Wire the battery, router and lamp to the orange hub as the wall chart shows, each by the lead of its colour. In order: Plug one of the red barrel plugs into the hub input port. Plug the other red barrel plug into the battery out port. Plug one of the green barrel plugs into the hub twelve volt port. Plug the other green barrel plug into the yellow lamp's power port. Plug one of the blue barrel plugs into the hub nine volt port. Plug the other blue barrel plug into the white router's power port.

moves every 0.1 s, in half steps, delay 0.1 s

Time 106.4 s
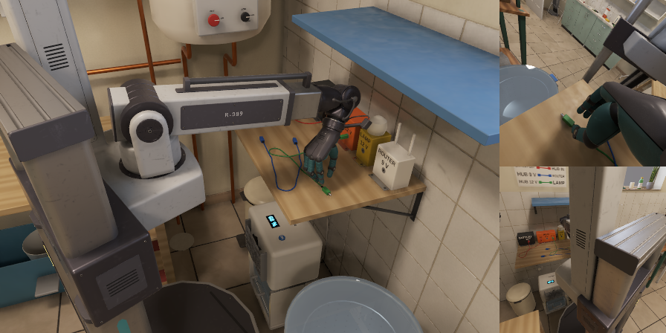C535 R552667471513599492423505436023t515529622i521567623m504567623r487568619l473569608e542615486

R507532493495486506500
R504530496498494502500
R502524498
R500516502
R500512502
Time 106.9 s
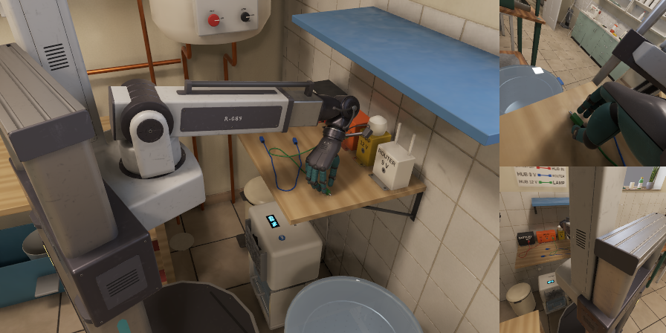C535 R553675469510599490429501430023t515528622i521567623m504567623r487568619l473569608e542622487

hold
hold
hold
R504500500t500503500i500496499m500498500r500497500l500499500
R504500500500498500500t500505500i500495499m500496500r500495500l500498500
R502502500500486500500r500495500
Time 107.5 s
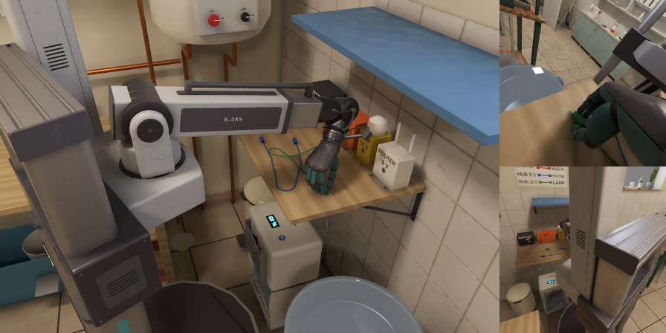C535 R553675469510599491430500428017t515531622i521563622m504564622r487564619l472568608e542622487

R500502500500476500500t500503499i500501500m500501500l500496500
R500502500500470500500t501511496i500496499m500498499
R500502500500470500500t502521491i499490498m500496499l500497500
R502500500500482500500t503525488i499485496m500493498r500497500l500496500
R502500500t503520491i499485496
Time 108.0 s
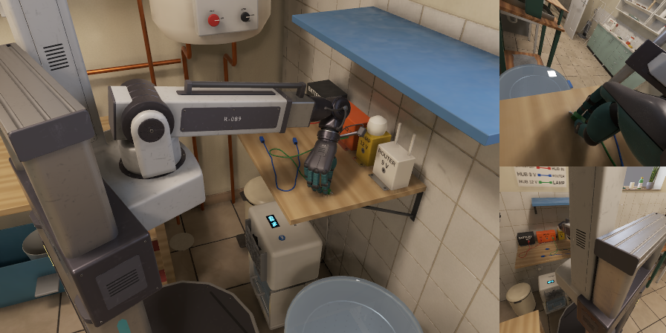C535 R552675469512599493447500415007t515540619i521562623m504562622r487561619l472563608e536622489

R502502500500512500500t502515494m500493498r500497500l500497500
R502502500500524500500t501507498i500490498m500495499
R504502502500526500500t501507498i500493498m500497499
R504502502500524500500t502510496i500491497m501496498
R504502502500518500500t503520490i499487496m501494497
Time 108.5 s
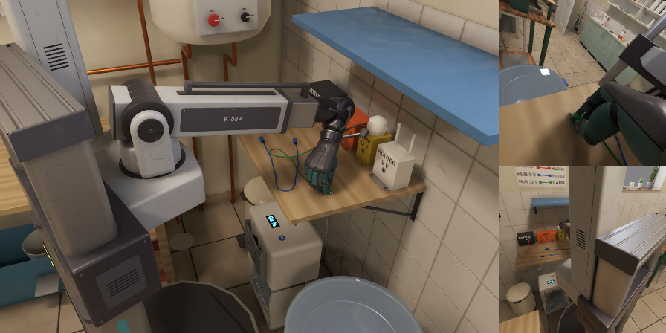C535 R553675469510599491432500427008t515538620i521560622m504561622r487559619l472561608e541622488

R502502502500512500500t504522489i499486496m501493497
Rt503515494i499489497m500494498r500499500l500499500
R502502500500502500500i499488497
Rt503518492i499487496m500493497r500499500l500499500
Rt503521490i499485495m500492497
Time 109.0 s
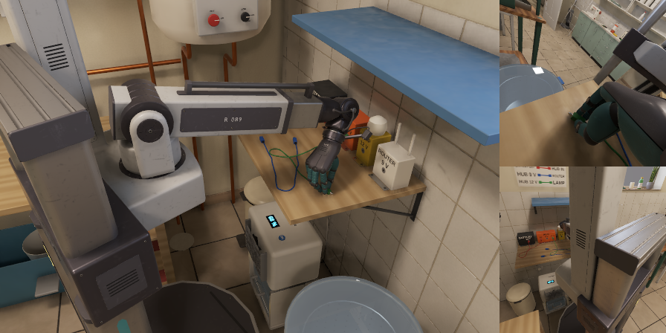C535 R553675469510599490429500429007t515538620i521560622m504561622r487558619l472560608e542622487

R502498502t504522489
R502492502t504523489i500484495m500491497r500499500l500499500
R502482500500496500500t503519491i500486495m500492497
R502472500500490500500t503514495i500488497m501494498
R502454504500480500500
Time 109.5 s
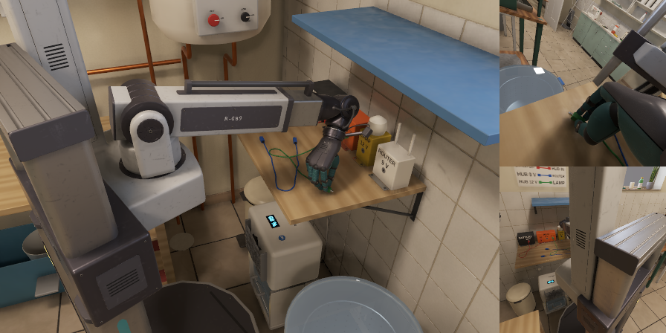C535 R553671470510599491433500426007t515538621i521561622m504560622r487557619l472559608e541619488

R505442512500470500500
R509446533500458500500t502517493
R514458549498448500500t503521490i499488496m500494497
R515474556498442500500t504524488i499487496m500493497
R511490551500440500500t504525487i499485495m500492496
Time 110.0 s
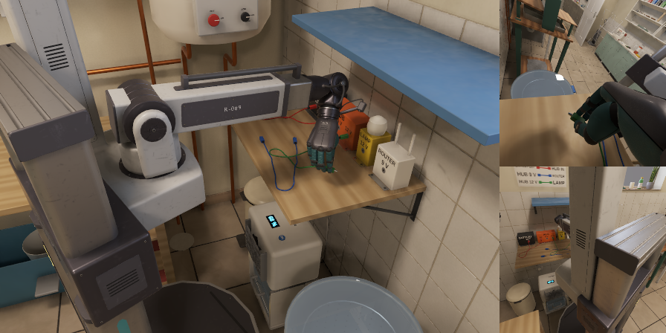C535 R555660480513599496471500404007t515539621i521561622m504560622r487557619l472558608e533609497

R508500547500440500500t504524488i499483494m500490496r500499500l500499500
R508504543500440500500r500498500
R510508545502440500500
R514510549502442500500
R520516550500458500500
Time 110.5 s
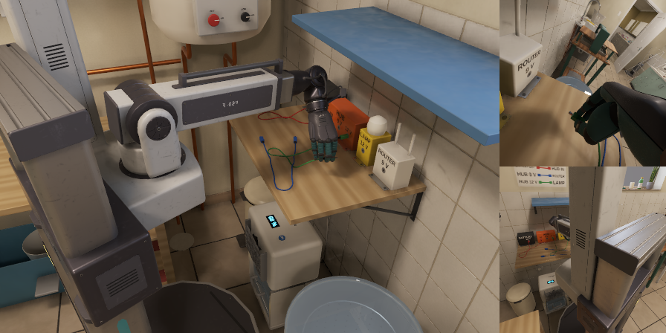C535 R558661492513599503523500403006t515538621i520560622m504560622r487555619l472558608e522610503

R524520546500476500500t503525487i500484495m501492497
R523516536502488500500t503522489i500486495m500493497
R516510524t503524488i500484495
Rt502517493i500488497m500494498
hold
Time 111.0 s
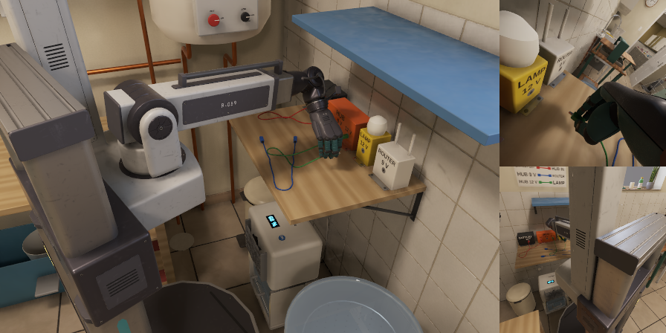C535 R561664499513599504530500405007t515539621i521561623m504561623r487555619l472558608e523613508

Rl500499500
R502502500t502519492i499487496m501493497r500499500l500498500
hold
hold
hold
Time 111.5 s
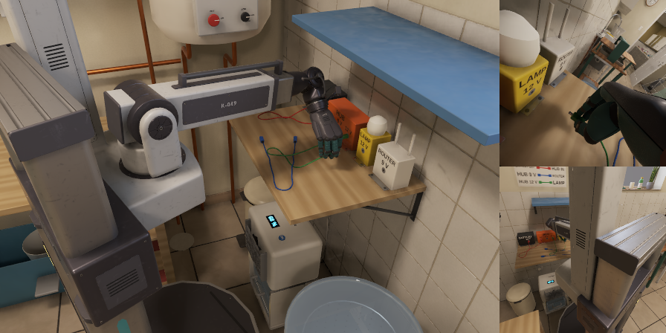C535 R561664499513599504530500405007t515539621i520561622m504560623r487554620l472556607e523613508

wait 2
R516502503500498500500
R529504509500494502500
R545508512500490502500
R555510515498490502500
R555508515498492502500
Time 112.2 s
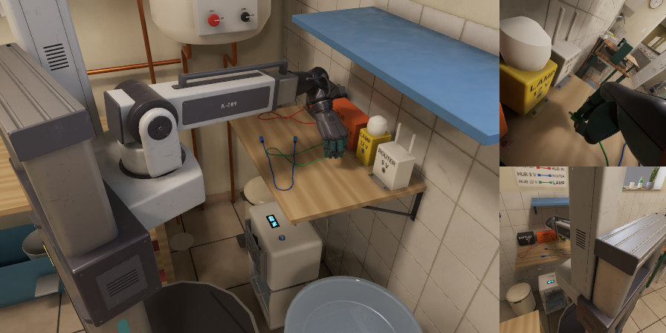C535 R570666501511599504536500407007t515539621i520561622m504560623r487554620l472556607e530614510

R549506514500494502500
R539502512
R529500509
R522500506
R518500506
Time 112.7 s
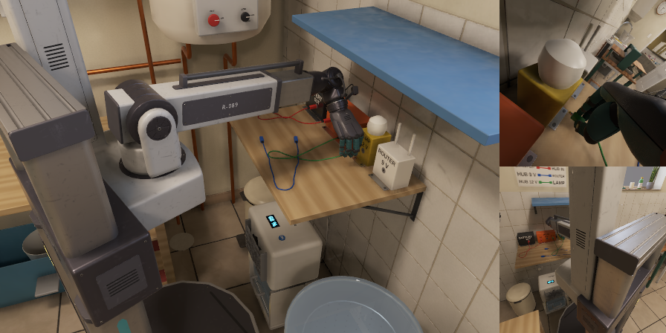C535 R579666504510599504538500408007t515539621i520561622m504560623r487554620l472556607e539615513

R516500505
R514500505
R514500503
R512500503
Rt503520491i500486496
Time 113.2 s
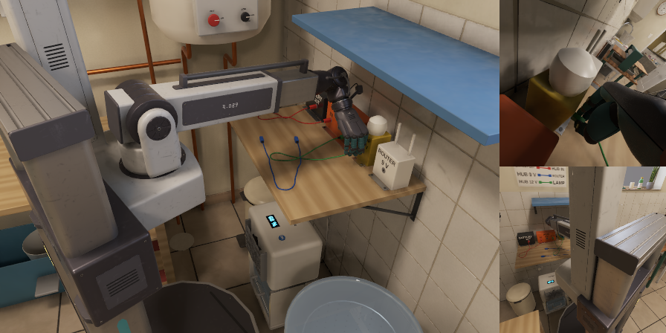C535 R582666505510599504538500408007t514538621i520561622m504560623r487554620l472556607e542615514

Rt504523489i500485495m500492497
Rt504526487i500483494m500491496
Rt505527486i500482494m500490496
hold
hold
R510502503
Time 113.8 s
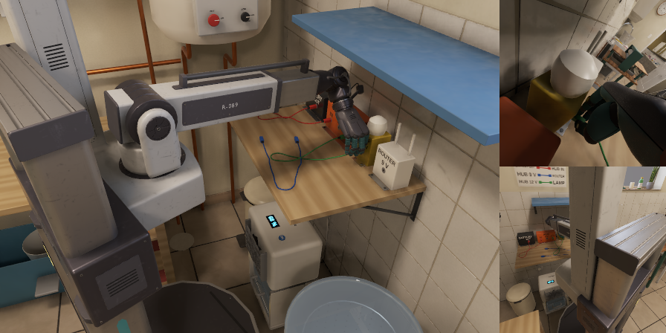C535 R582666505510599504538500407006t515539621i522561622m504560623r487555620l472556607e542615514

R514502503
R518502506
R518500506
R519502508t506526486r501495498
R519502508
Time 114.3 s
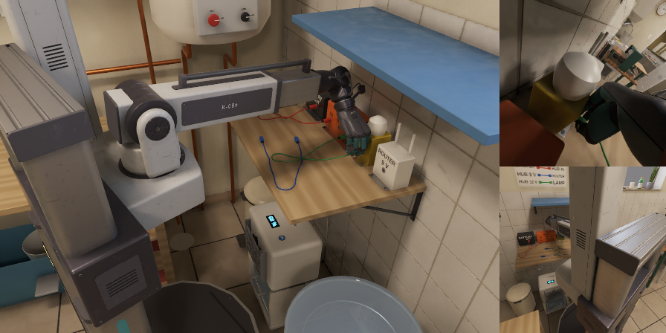C535 R584666506510599504538500407006t512539621i522560622m503561623r487556620l472556607e544615515

hold
hold
hold
R506502503
R502502500
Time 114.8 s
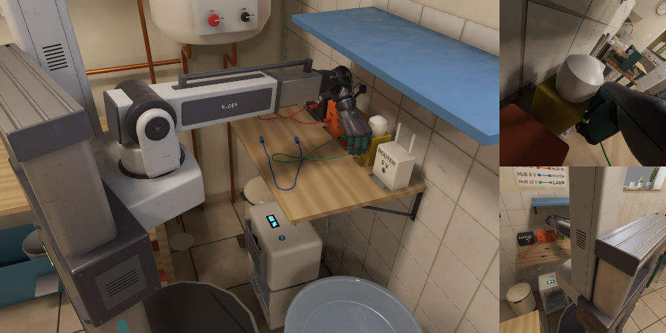C535 R584666506510599504537500407007t512538621i522560622m503560623r487555620l472556607e545615515

R500502500
R498502500
R498502500
Ri498483494m501491496
R502502500t504519491i498488496m501494497r500501499l500503500
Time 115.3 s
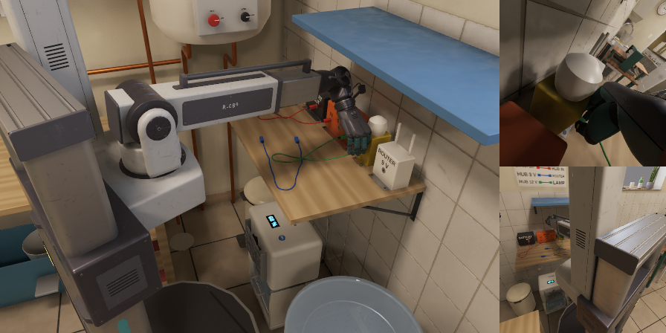C535 R584666506511599505538500408006t514539621i522560622m504560623r488553619l472556607e544615514

Rt502504498i499497499m500500499r500504499l500505500
Rt501493501i499503501m500504500r500509501l498512501
Rt501491501i499504501m500505500r500510501l500508500
Rt501491501i499504500r500508501l501506500
Rt501496501i500502500m500502500
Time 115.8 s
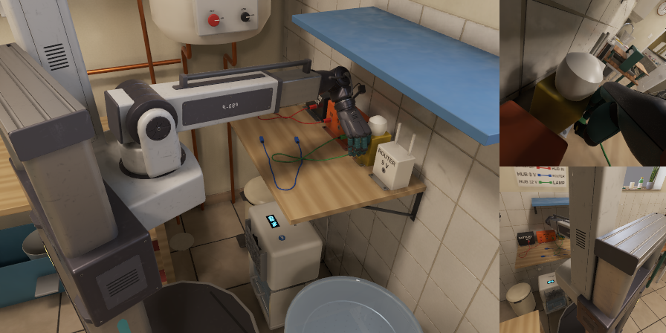C535 R584666506511599505538500408017t515532622i521564623m504565623r488563620l472566608e544615514

R494490497
R482482494t500501500
R459476486
R440476480
R432480478
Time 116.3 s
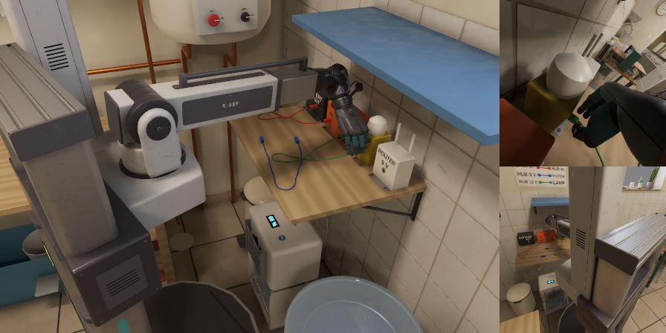C535 R578663504511599505538500408020t515530622i521566623m504566623r488566620l473567608e536611511

R434486480i500499500
R449490483
R467494489
R484498495
hold
